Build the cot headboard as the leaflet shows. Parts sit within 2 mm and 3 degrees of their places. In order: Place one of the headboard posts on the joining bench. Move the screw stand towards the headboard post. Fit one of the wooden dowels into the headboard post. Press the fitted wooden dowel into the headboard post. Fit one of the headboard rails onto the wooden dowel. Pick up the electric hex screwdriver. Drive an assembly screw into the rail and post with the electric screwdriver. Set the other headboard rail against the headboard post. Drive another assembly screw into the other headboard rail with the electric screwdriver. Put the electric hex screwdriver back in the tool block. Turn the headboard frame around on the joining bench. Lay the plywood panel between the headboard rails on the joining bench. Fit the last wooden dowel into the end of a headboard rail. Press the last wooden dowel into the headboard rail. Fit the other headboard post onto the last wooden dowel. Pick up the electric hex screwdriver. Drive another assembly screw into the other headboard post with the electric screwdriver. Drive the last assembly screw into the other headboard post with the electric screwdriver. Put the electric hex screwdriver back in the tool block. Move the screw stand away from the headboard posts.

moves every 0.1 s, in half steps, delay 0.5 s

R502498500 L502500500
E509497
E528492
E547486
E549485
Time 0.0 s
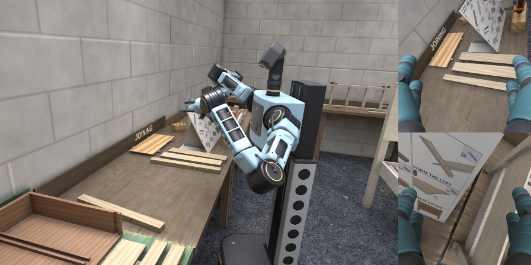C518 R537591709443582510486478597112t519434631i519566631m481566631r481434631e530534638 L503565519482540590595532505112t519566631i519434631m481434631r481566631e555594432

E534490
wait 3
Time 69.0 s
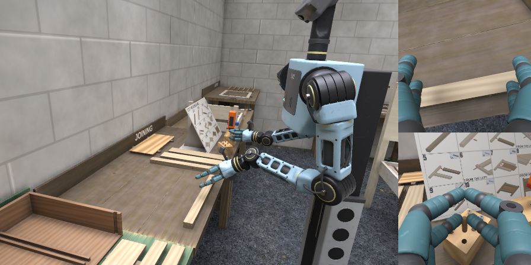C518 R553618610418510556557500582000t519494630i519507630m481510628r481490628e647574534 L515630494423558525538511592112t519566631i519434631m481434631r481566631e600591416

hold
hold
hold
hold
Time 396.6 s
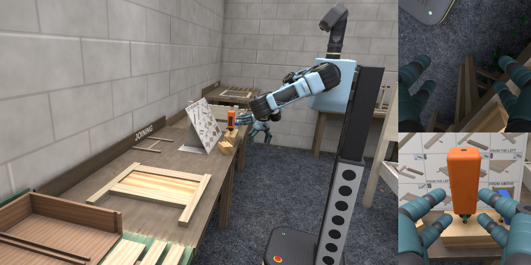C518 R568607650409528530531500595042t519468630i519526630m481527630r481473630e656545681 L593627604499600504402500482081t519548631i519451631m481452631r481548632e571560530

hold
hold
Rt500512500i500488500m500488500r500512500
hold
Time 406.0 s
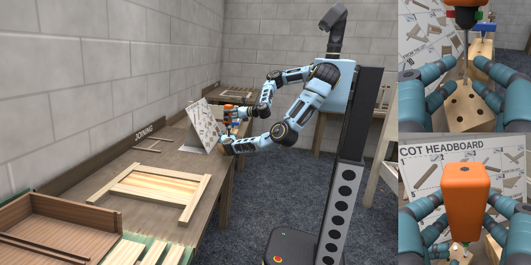C518 R548589623422524558560499580034t518475630i519526631m481526631r481476631e621540653 L547623613503507600600500497019t519518631i519482631m481482631r481518631e594584511

hold
hold
hold
L504498518
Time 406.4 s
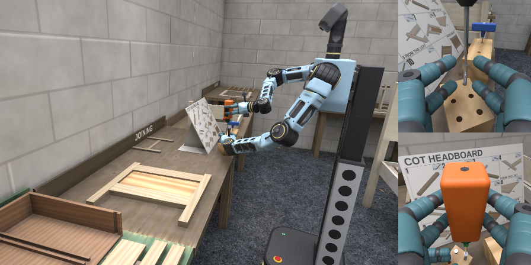C518 R548582623422524558559499580034t518475630i519526631m481526631r481476631e621537654 L547623613503507600600500497019t519518631i519482631m481482631r481518631e594584511

L505496533
L506496546
L506498546e490494540
L506498539e490492536
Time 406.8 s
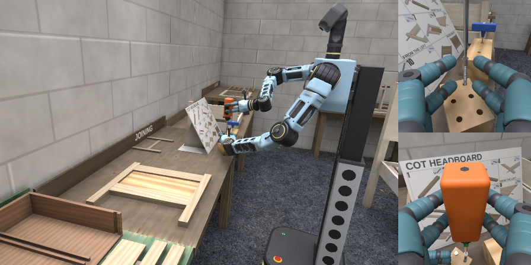C518 R548581623422524558560499580034t518475630i519526631m481526631r481476631e621537654 L547623613503507600600500497019t519518631i519482631m481482631r481518631e594584511

L504498531e491492528
L504498518e494494520
hold
hold
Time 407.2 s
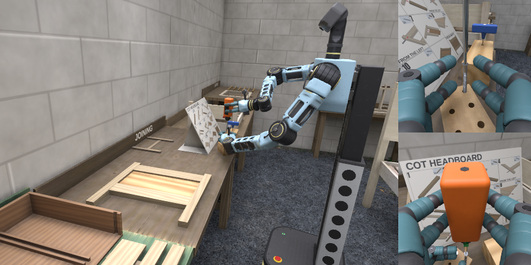C518 R548581623422524558560499580034t518475630i519526631m481526631r481476631e621537654 L547623618503507600600500497019t519518631i519482631m481482631r481518631e594584515

hold
hold
Lm500504499r500496499
hold
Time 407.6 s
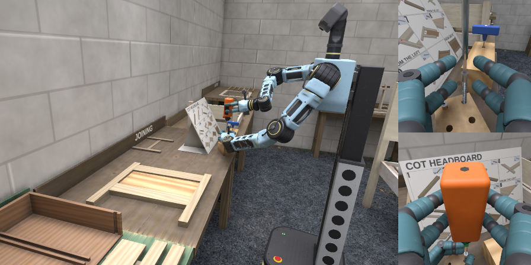C518 R548581623422524558560499580034t518475630i519526631m481526631r481476631e621537654 L547623623503507600600500497019t519518631i519482631m481482631r481518631e593583519

Lr500496499
Lm500503499r500496498
Lm500503499r500496499
hold
Lm500503499r500497499
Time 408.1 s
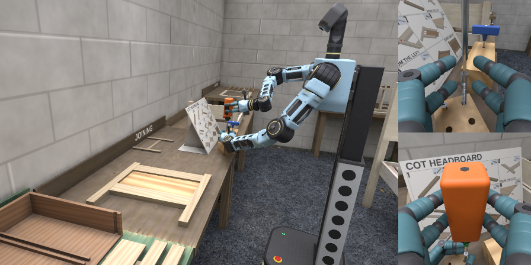C518 R548581623422524558560499580034t518475630i519526631m481526631r481476631e621537654 L548623624503507600600500497019t519518631i519482631m481483630r481517631e593583520

Lr500497499
Lm500502500r500497499
Lm500502500
hold
Lm500502500r500498500
hold
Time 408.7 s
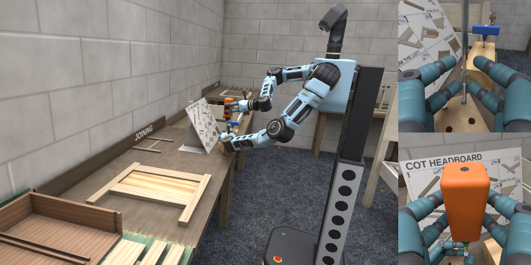C518 R548581623422524558560499580034t518475630i519526631m481526631r481476631e621537654 L548623623503507600600500497019t519518631i519482631m481489629r481511629e593583519

Rt501538480m500445452
R504494498
R504488498
R502474499
R502456499
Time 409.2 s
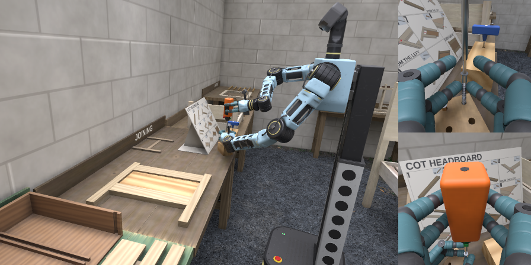C518 R548581623422524558560499580034t518475630i519526631m481526631r481476631e621537654 L548623623503507600600500497019t519518631i519482631m481489629r481510629e593583519

R502442499e499466507 L503492501
R502434499e496446506 L502480499
R504442498e494446501 L503474488
L502478468e501504455
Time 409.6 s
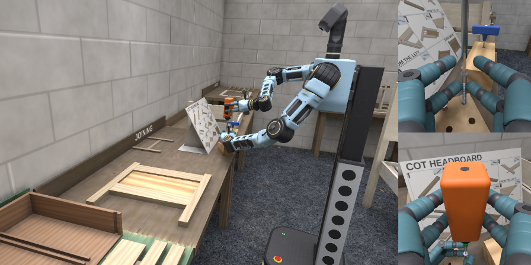C518 R548580623422524558560499580034t519475630i519526631m481526631r481476631e621536655 L547623623503507600600500497019t519518631i519482631m481489629r481510629e593583519

R504480498 L502484448e504502447
L500488436e507498446
L502494444e506498453
R503498501 L502496463e504498471
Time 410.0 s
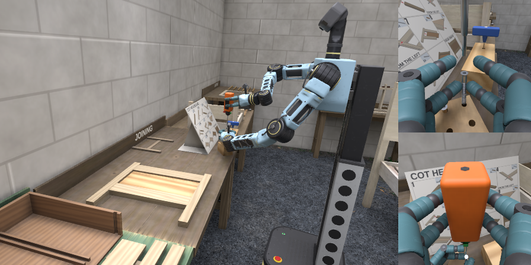C518 R548572623422524558559499580034t519475630i519526631m481526631r481476631e620531656 L547622624503507600600500497019t519518631i519482631m481489630r481510629e592583519

L503496483
hold
hold
hold
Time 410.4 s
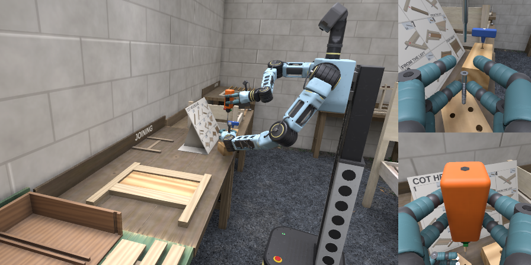C518 R548569623422524558560499580034t519475630i519526631m481526631r481476631e620526656 L547619616503507600600500497019t519518631i519482631m481489630r481510629e593583510

R517516481482510495500e491504486 L502496463491512513500
R531536463464520489500e487518477 L503494428482526527500e469470444
R541552447448528485500e487536473 L503492399474536534500e457454425
R546556443442532481500 L504490389472542538500e457442425
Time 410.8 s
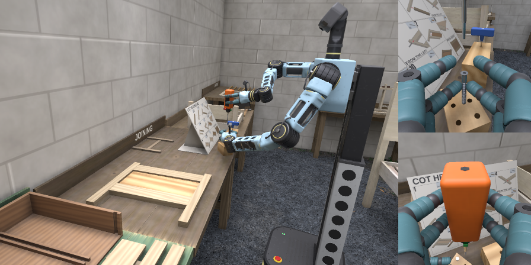C518 R548569623422524558560499580034t519475630i519526631m481526631r481476631e620526656 L547619612503507600600500497019t519518631i519482631m481489630r481510629e594583506

R547560442442532481500 L504490387471542541500e459440429
R549560445442532481500 L504490387471544541500
R549560445442532481500 L504490387469544542500
R549558445440532482500 L505490386468544540500
R548556444440532482500 L505490386469544542500
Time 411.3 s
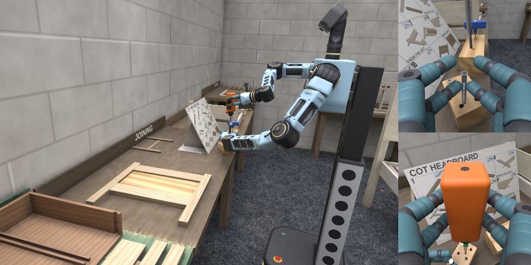C518 R551574619429537559566508574034t519475630i519526631m481526631r481476631e618529653 L548619604512515598599510486019t519518631i519482631m481489630r481510629e590580499

R549556441440532482500 L506490388468544540500
R550554438439532485500 L506488388469544542500
R552552437440532487500 L507490395472542538500
R553550435439534489500 L505492422478532528500
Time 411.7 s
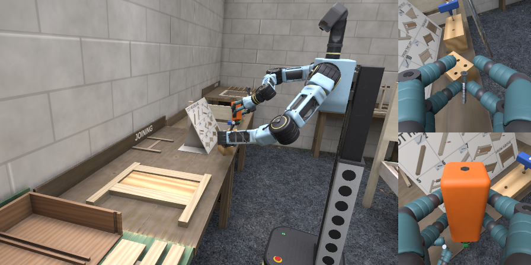C518 R559584610444563555580522556034t519475630i519526631m481526631r481476631e618538649 L548618586528535589588527462019t519518631i519482631m481489630r481510629e585570487

R554548432439534489500 L503494456
R552546428440534491500
R554546423440534491500
R555542420439534494500t499538481i500445452
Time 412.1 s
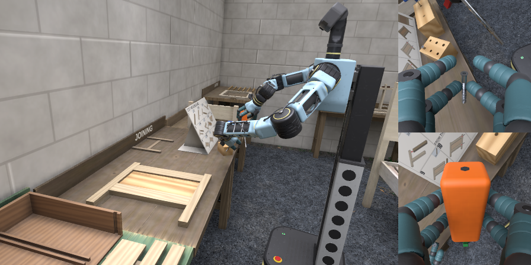C518 R567594599460583539590528532034t519475630i519526631m481526631r481476631e621548648 L549617567537557574569537437019t519518631i519482631m481489630r481510629e582561477

R558540417440536495500
R559536414441536497500
R560534411442538499500
R560534412441538497500
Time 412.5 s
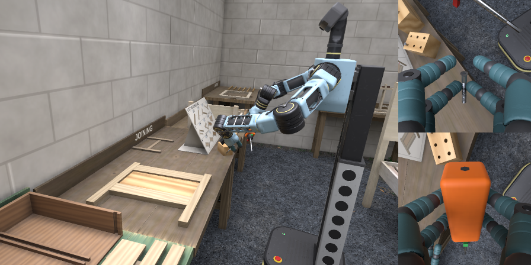C518 R575603588471595515596529504034t519475630i519526631m481526631r481476631e626558648 L549616557538568563555538426019t519518631i519482631m481489630r481510629e582556473

R560534413441540497500
R561536420442540495500e587564483
R563536423445542491500
R562536430447544488500
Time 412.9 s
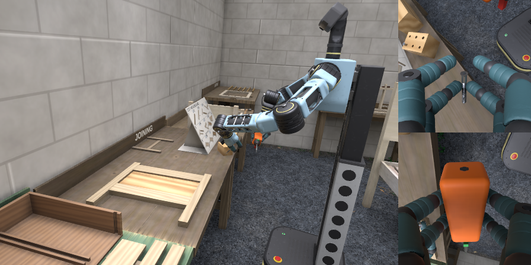C518 R583611574474596488594522476034t518475630i519526631m481526631r481476631e634569647 L549616557539568562554538425019t519518631i519482631m481489630r481510629e582556473

R563538437448544485500
R564538443451544481500
R563540447452546479500
R562540454455546475500
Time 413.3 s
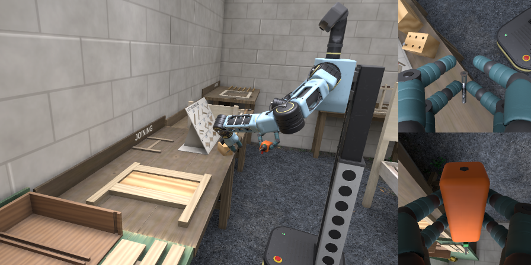C518 R593617558470587462585506447034t518475630i519525631m481526631r481476631e650581644 L549616557539568562554538425019t519518631i519482631m481489630r481510629e582556473

R562540459457546474500
R561540466458544472500
R560540469458544469500
R560538473459544466500
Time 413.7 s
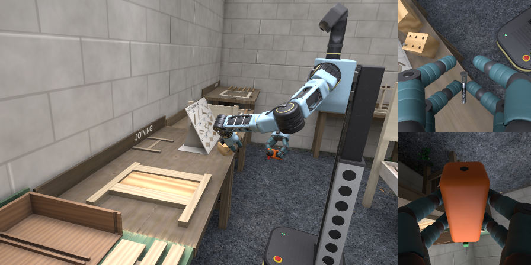C518 R601623548467579448571484431034t518475630i519525631m481526631r481475631e661587641 L549616557539568562554538425019t519518631i519482631m481489630r481510629e582556473

R559538474459544464500
R558540477460544464500
R558540477461544465500
R558540477461544465500
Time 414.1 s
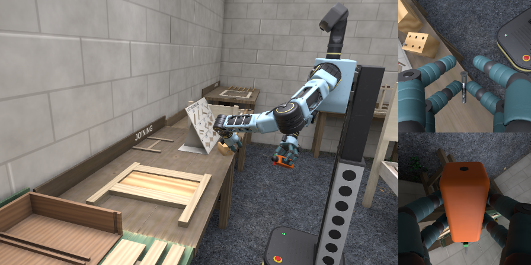C518 R611629541463570439547457423034t518475630i519525631m481526631r481475631e677591636 L549616557539568562554538425019t519518631i519482631m481489630r481510629e582556473

R556538478464542466500
R543526484473530475500
R525514492
hold
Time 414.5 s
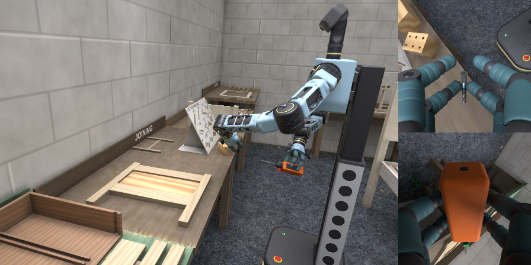C518 R621637536459562432513431429034t518475630i519525631m481526631r481475631e694590629 L549616557539568562554538425019t519518631i519482631m481489630r481510629e582556473

R504500500499502498500
hold
hold
hold
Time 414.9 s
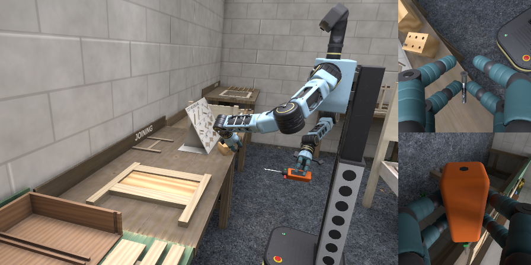C518 R628642532455556430486419443034t518475630i519525631m481526631r481475631e702588624 L549616557539568562554538425019t519518631i519482631m481489630r481510629e582556473

B500502500
B501507500
B501515500
L501500497 B502524500
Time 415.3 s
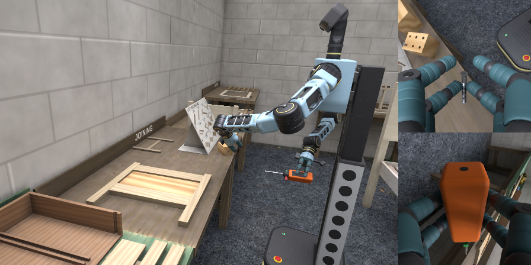C518 R629643532455556431484418445034t518475630i519525631m481526631r481475631e703588624 L549616557539568562554538425019t519518631i519482631m481489630r481510629e582556473

B502532500
B503538500
B503544499
B504549499
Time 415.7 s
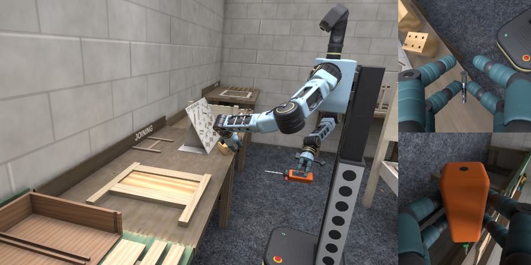C518 R628643531455556430484418445034t518475630i519525631m481526631r481475631e702588623 L549616556539568562554538425019t519518631i519482631m481489630r481510629e581556472

B504554500
B504557500
B504559499
B504560499
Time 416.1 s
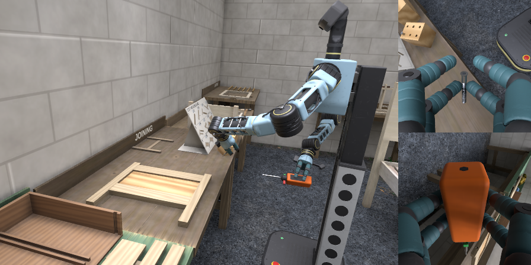C518 R622643520455556431484418445034t518475630i519525631m481526631r481475631e696588611 L542616545539568562554538425019t519518631i519482631m481489630r481510629e575556461

B504560500
B504559500
R504498503 B505557500
B504554499
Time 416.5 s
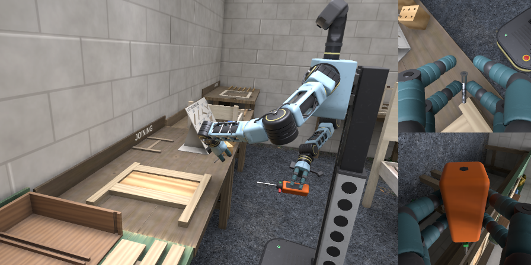C518 R610643499455556431484418445034t518475630i519525631m481526631r481475631e684588591 L530616525539568562554538425019t519518631i519482631m481489630r481510629e563556441

B504550499
B503545500
B503539500
B502532500
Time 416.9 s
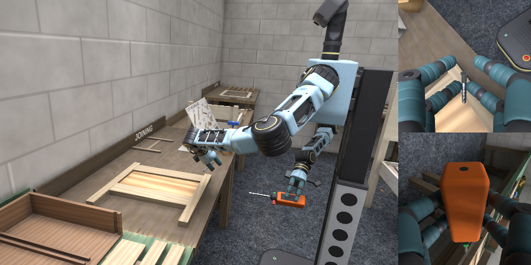C518 R597643476454556431484418444034t518475630i519525631m481526631r481475631e671588568 L517616501539568562554538425019t519518631i519482631m481489630r481510629e550556418

B502525500
B501517500
B501509500
hold
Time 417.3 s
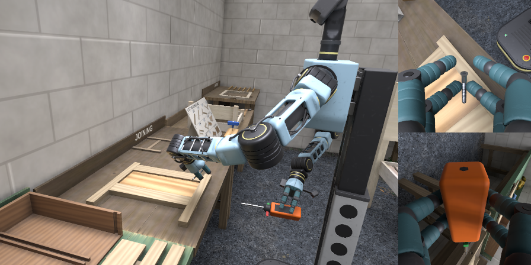C518 R584643455454556431484418444034t518475630i519525631m481526631r481475631e658588545 L505616480539568562554538425019t519518631i519482631m481489630r481510629e536556395

hold
hold
hold
hold
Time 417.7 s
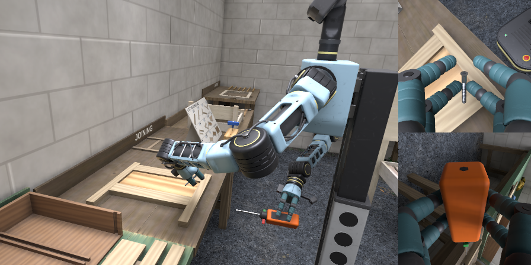C518 R579643447454556431484418444034t518475630i519525631m481526631r481475631e654588539 L500616472539568562554538425019t519518631i519482631m481489630r481510629e532556388

hold
hold
hold
R504498500 L520508495491514513500
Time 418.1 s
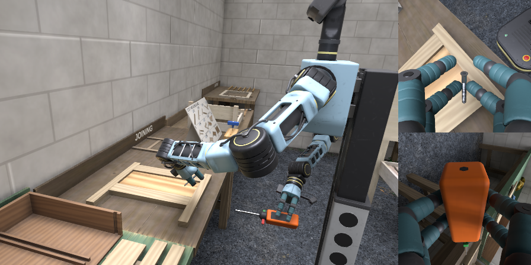C518 R579643447454556431484418445034t518475630i519525631m481526631r481475631e654588538 L500616472539568562554538425019t519518631i519482631m481489630r481510629e532556388

R505498496 L534520488480526528500
R505498496499500503500 L548528484474538537500
L553530481471542541500
R503498501 L553530481469544542500
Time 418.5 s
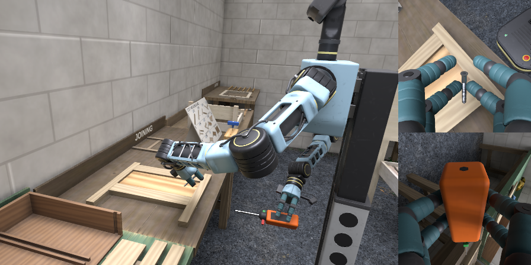C518 R579643446454556431484418445034t518475630i519525631m481526631r481475631e654588538 L500616472539568562554538425019t519518631i519482631m481489630r481510629e532556388

L556532482469544542500
L556534482467544543500
R503498501500500500500 L556534482469542542500
L556534482469542542500
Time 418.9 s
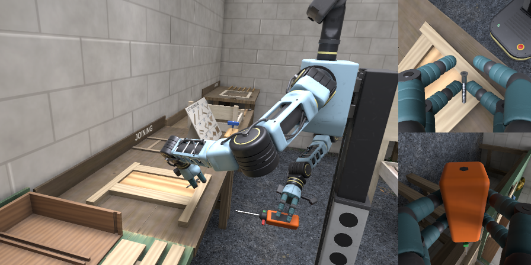C518 R579643446454556431484418445034t518475630i519525631m481526631r481475631e654588538 L504619470537577552541537417019t519518631i519482631m481489630r481510629e532555387

L556534482469542542500
L548542485473540540500
L539552488475536536500
L522566494483526524500
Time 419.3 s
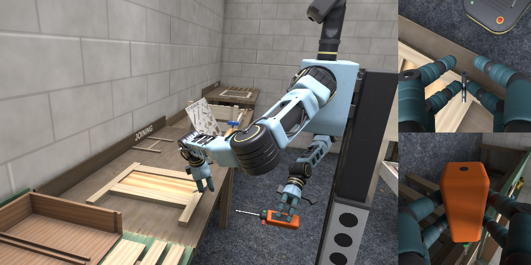C518 R579643446454555431485418445034t518475630i519525631m481526631r481475631e654588538 L512625466527592529511527404019t519518631i519482631m481489630r481510629e532553386

R501498502 L504570500489514514500
L496552502
L496530502
hold
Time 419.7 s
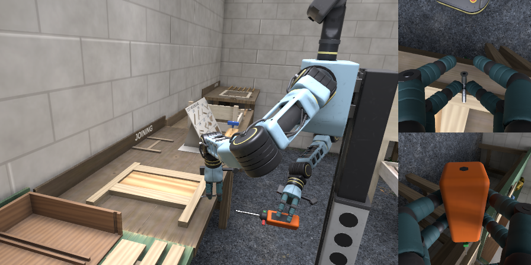C518 R580643446454555431484418445034t518475630i519525631m481526631r481475631e654588537 L520632462509599509484510402019t519518631i519482631m481489630r481510629e533556387

hold
hold
hold
L495502503500500504500
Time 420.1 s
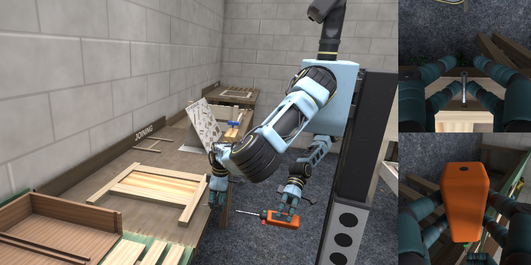C518 R579643446454555431484418445034t518475630i519525631m481526631r481475631e654588538 L522642462499600500472500404019t519518631i519482631m481489630r481510629e533561391

L487506506503500510500
L483508506503500512500
L481508507504500513500
L487506506
hold
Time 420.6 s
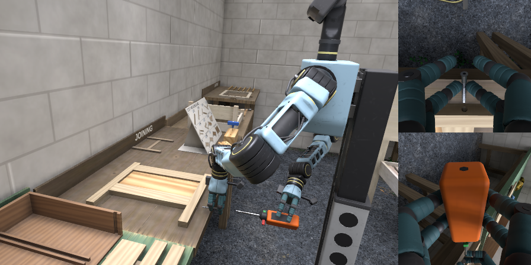C518 R579643446454555431484418445034t518475630i519525631m481526631r481475631e654588538 L522644462499600500472500404019t519518631i519482631m481489630r481510629e534562391

hold
hold
hold
L498500501
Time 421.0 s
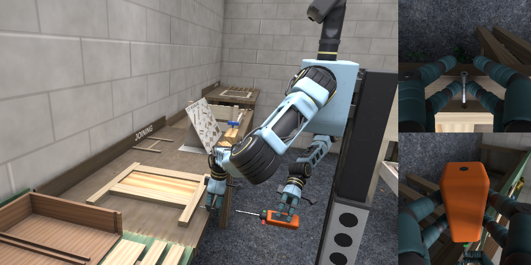C518 R579643446454555431484418445034t518475630i519525631m481526631r481475631e654588538 L519645462493600502472500404019t519518631i519482631m481489630r481510629e534562391

L494500501
L489500501
L490500503
L492500502
L493498503
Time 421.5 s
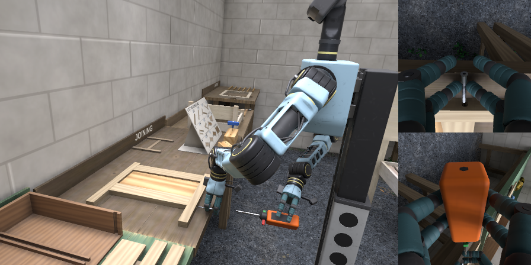C518 R579643446454555431484418445034t518475630i519525631m481526631r481475631e654588538 L518646463491600502472500404019t519518631i519482631m481489630r481510629e534563392

L493498503
L494498505
L493498503
L491498504
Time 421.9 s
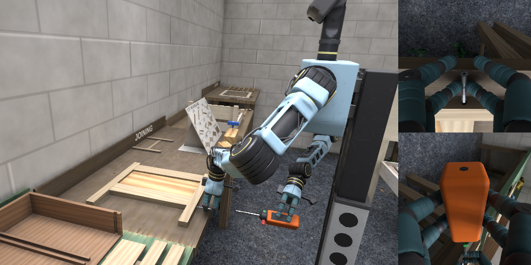C518 R579643446454555431484418445034t518475630i519525631m481526631r481475631e654588538 L516646463491600503472500404019t519518631i519482631m481489630r481510629e534562392

L488498503
L488498503
L487498504
L487498506
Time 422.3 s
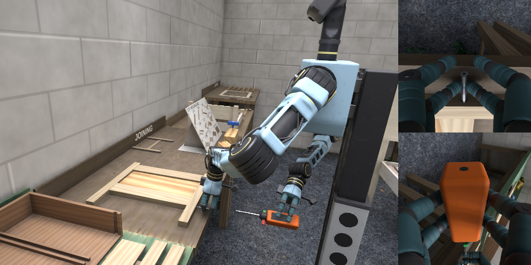C518 R579643446454555431484418445034t518475630i519525631m481526631r481475631e654588538 L515646463491600503472500404019t519518631i519482631m481489630r481510629e533563392

hold
hold
Rt501538481i499446452m499446451r499553456
hold
